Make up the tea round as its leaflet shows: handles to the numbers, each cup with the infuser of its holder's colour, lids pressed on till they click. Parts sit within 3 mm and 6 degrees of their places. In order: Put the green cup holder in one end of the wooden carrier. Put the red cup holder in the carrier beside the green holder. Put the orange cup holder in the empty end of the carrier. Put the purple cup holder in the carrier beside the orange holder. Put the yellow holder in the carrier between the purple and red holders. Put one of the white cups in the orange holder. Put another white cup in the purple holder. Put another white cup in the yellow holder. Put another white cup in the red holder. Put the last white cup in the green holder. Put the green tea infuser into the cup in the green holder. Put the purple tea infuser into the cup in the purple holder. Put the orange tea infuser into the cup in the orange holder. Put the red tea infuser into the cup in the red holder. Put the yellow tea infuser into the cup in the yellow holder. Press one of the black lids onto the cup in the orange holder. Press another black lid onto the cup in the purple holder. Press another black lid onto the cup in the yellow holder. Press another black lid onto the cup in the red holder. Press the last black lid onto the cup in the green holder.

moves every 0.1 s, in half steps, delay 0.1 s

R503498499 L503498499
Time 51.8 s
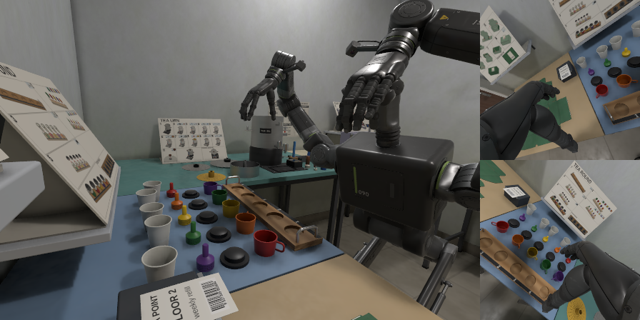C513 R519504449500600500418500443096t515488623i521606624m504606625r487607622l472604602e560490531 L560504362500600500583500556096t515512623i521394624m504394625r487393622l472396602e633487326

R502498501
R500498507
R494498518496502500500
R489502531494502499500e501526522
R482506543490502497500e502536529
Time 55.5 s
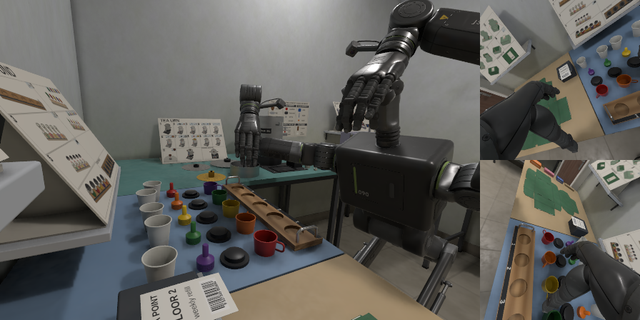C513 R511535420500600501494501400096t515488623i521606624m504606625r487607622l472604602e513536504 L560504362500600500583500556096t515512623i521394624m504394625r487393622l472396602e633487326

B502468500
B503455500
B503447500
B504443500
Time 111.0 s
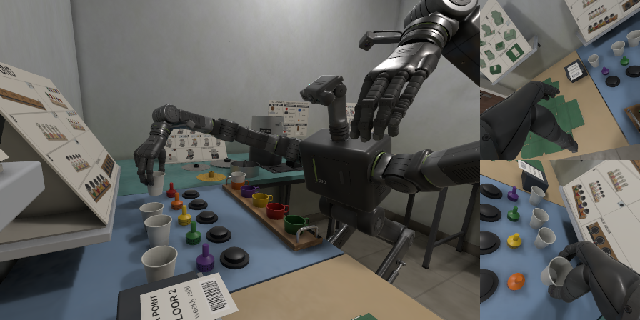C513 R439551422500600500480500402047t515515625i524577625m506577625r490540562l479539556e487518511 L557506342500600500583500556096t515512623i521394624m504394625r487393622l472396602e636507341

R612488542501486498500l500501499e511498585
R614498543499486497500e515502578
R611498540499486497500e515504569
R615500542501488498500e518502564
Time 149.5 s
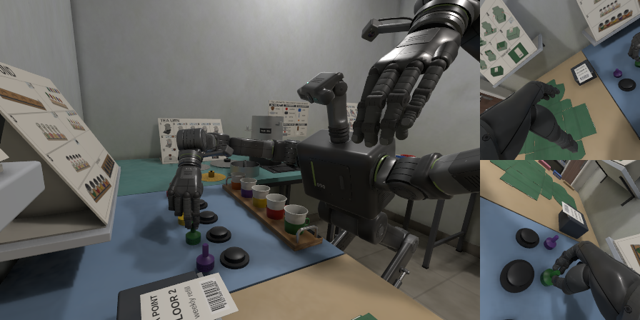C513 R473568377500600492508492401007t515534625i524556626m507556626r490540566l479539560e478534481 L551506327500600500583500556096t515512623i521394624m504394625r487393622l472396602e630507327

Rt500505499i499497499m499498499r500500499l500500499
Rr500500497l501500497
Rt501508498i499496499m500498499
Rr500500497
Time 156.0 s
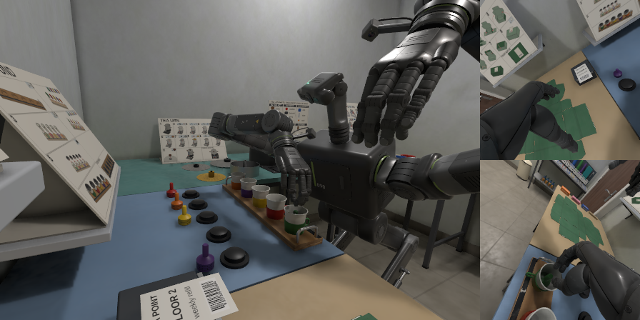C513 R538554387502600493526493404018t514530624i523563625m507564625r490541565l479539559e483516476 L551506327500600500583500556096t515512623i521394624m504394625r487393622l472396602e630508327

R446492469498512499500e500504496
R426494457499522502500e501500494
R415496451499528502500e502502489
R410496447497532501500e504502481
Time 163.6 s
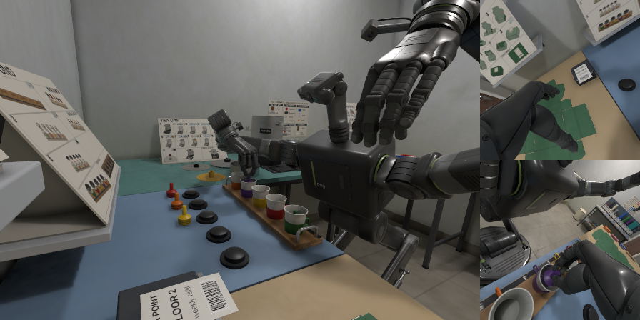C513 R510558448511599496581489442006t515535624i524555626m506556625r490541561l479540555e488540533 L551506328500600500583500556096t515512623i521394624m504394625r487393622l472396602e630507327

R502518501
R502506501
hold
hold
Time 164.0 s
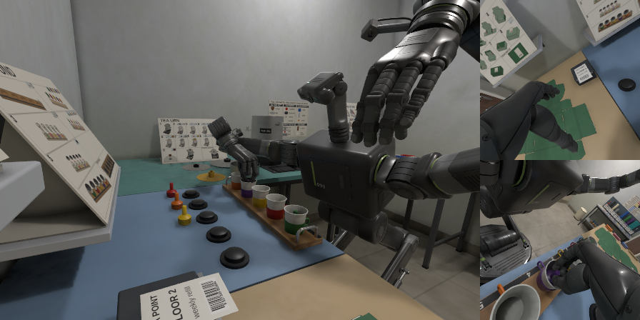C513 R510562448511599496581489442006t515535624i524555626m506556625r490541561l479540555e488541534 L551506328500600500583500556096t515512623i521394624m504394625r487393622l472396602e630507327

R502498501
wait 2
Rt500502499i500498499m500500501
R501496503t499500500i500499500m500501500
Rt500499500i500501500
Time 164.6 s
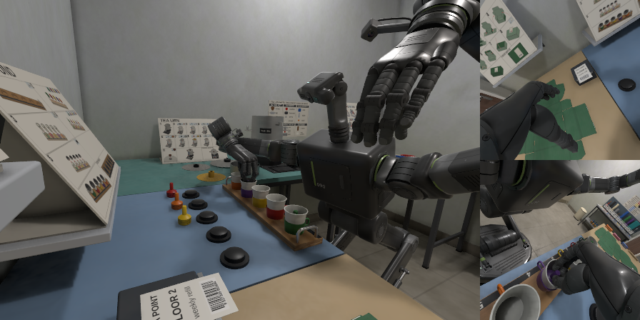C513 R510562448511599496581489442006t515534624i524555626m506556625r490541561l479540555e488541534 L551506328500600500583500556096t515512623i521394624m504394625r487393622l472396602e630507327

Rt501498500i500502500m500502499
Rt501498500i499503500m500503500
R502496501
R502488501i500503500r500500501l500500501
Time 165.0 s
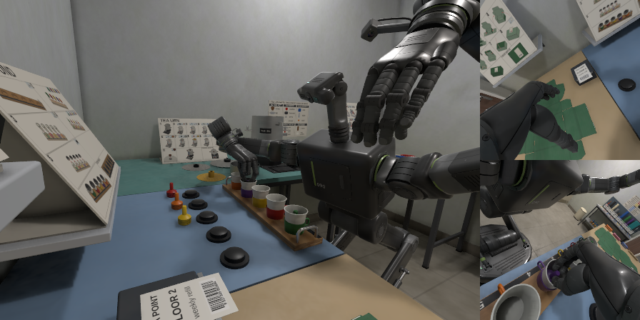C513 R510562449511599496581489442011t515532624i524558626m506558625r490541561l479540555e489541534 L551506328500600500583500556096t515512623i521394624m504394625r487393622l472396602e630507327

R502480501t500501500i500503499m500501500r500500502l500500502
R502470501m500501500r500498503l500499503e497484494
R502466501i500501500r500499503
R502474501r500499503l501499502
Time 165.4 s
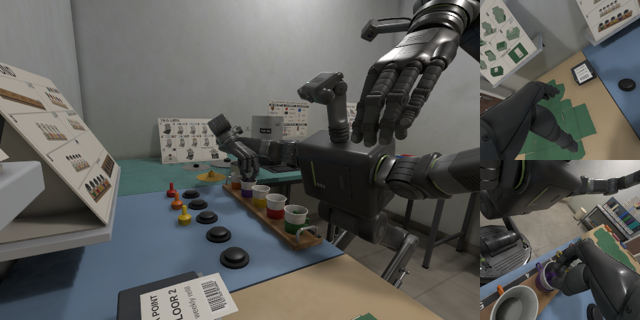C513 R510557449511599496581489442013t515533624i523561625m506560625r490540563l478540558e488539533 L551506328500600500583500556096t515512623i521394624m504394625r487393622l472396602e630507327

hold
hold
hold
R501510503t500499500i500501499m500502500
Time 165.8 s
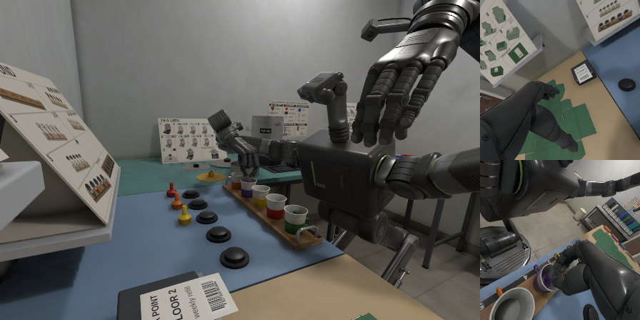C513 R510555449511599496581489442012t515533624i523561626m506560625r490540566l479539559e488538533 L551506328500600500583500556096t515512623i521394624m504394625r487393622l472396602e630507327

R500520504501500503500
R500526504500500504500i500501500
R501526503499500506500
R502522501499500506500
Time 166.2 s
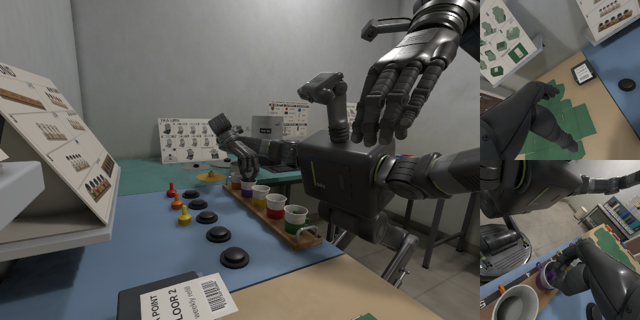C513 R510560449509600496581491442015t515532624i524562625m506562625r490540566l479539559e489540535 L551506328500600500583500556096t515512623i521394624m504394625r487393622l472396602e630507327

R502514501500500504500
R502506501
Rt500499500m500500501
hold
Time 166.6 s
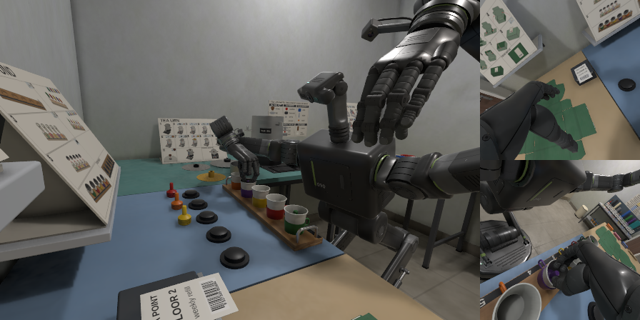C513 R510562449507600495581492442014t515533624i523562626m506562625r490540566l479539559e489540535 L551506328500600500583500556096t515512623i521394624m504394625r487393622l472396602e630507327

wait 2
Rt500498500
Rt500504500i500494500m500495500
hold
Ri500494500m500494500
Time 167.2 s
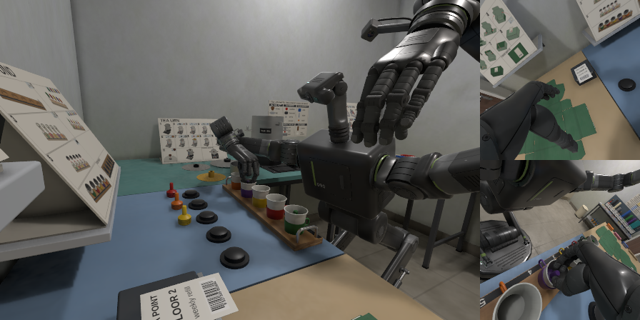C513 R510562449507600496581492442009t515535624i524558626m506558626r490540566l479539559e489540535 L551506328500600500583500556096t515512623i521394624m504394625r487393622l472396602e630507327

Ri500494499m500494499
Rt500499500i500499499m500497499
Rt501504499i499497499
Rt501506498m500500499r500501498l500500498
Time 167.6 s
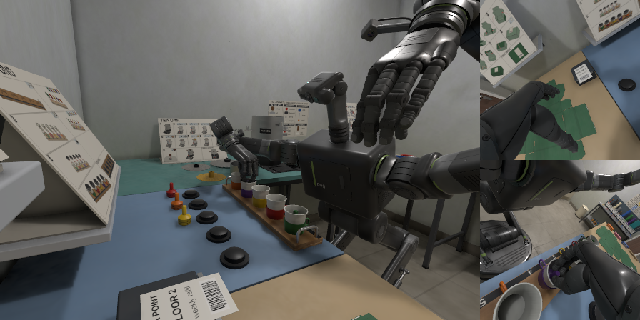C513 R510562449507600496581492442007t515534625i524556625m506555625r490540566l479539559e489540535 L551506328500600500583500556096t515512623i521394624m504394625r487393622l472396602e630507327

Rr500500497
Rm500499499l500500497
Rt500504499m500498499r500500497
hold
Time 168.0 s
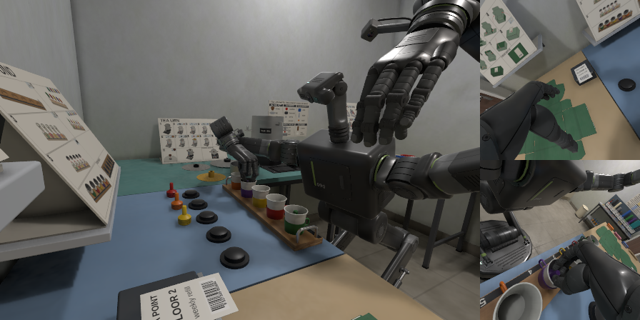C513 R510562449507600496581492442006t515535624i524556626m506556625r491540562l479539556e489540535 L551506328500600500583500556096t515512623i521394624m504394625r487393622l472396602e630507327

R502496501l500501499
R502484501
R500468500
R501442498
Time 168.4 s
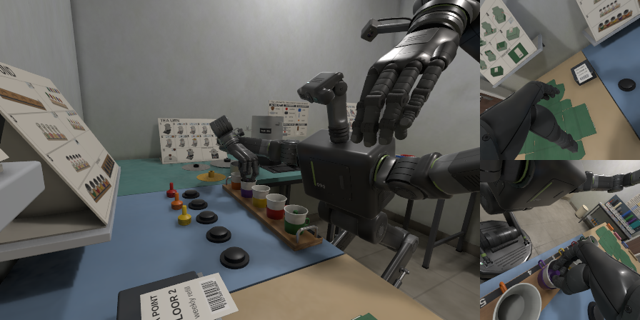C513 R510560449507600496581492442006t515535624i524556626m506556625r491540561l479540555e489540534 L551506328500600500583500556096t515512623i521394624m504394625r487393622l472396602e630507327

R501424498
R501424498
R501440498e492472479
R500464500e495482488
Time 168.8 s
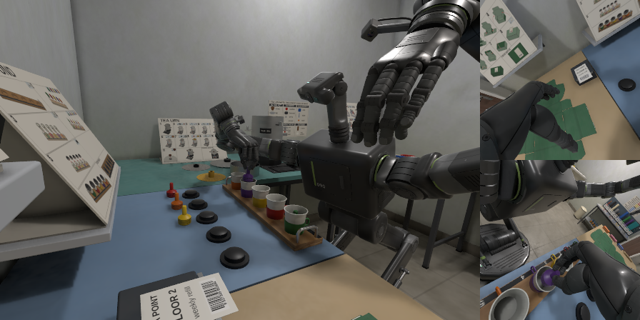C513 R510546449507600495581492442006t515535624i524556626m506556625r491540561l479540555e486535530 L551506328500600500583500556096t515512623i521394624m504394625r487393622l472396602e630507327

hold
R502498501
hold
hold
R504508500
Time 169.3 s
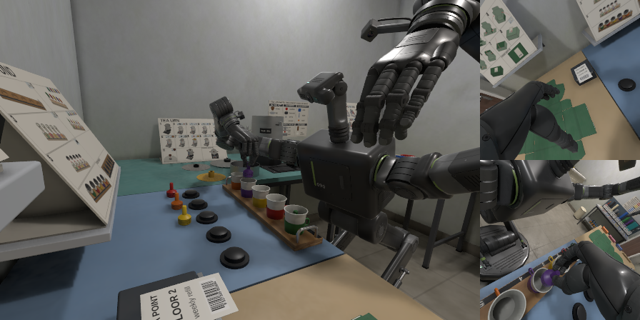C513 R510544448507600496581492442006t515535624i524556626m506556625r491540561l479540555e486534529 L551506328500600500583500556096t515512623i521394624m504394625r487393622l472396602e630507327

R506522501501500498500
R504546500
R502564501
R502566501
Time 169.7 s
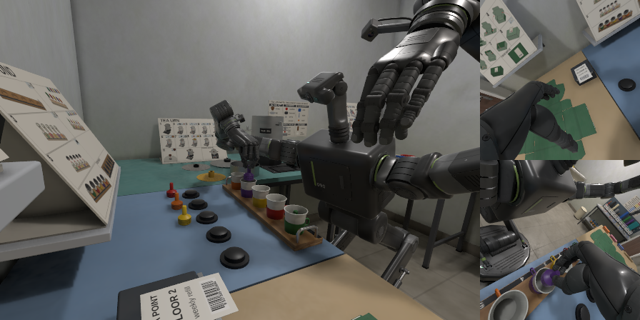C513 R510551448508600496581492442006t515535624i524556626m506556625r491540561l479540555e487537532 L551506328500600500583500556096t515512623i521394624m504394625r487393622l472396602e630507327

R502556501
R502536501
R502520501
hold
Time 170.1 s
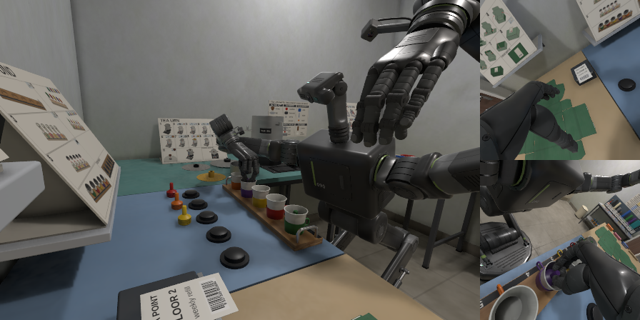C513 R510561448508600496581492442006t515535624i524556626m506556625r491540561l479540555e488541534 L551506328500600500583500556096t515512623i521394624m504394625r487393622l472396602e630507327

R502500501
hold
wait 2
R500496500t501502500i500498500m500499500
Rt499500500i500499500m500499500
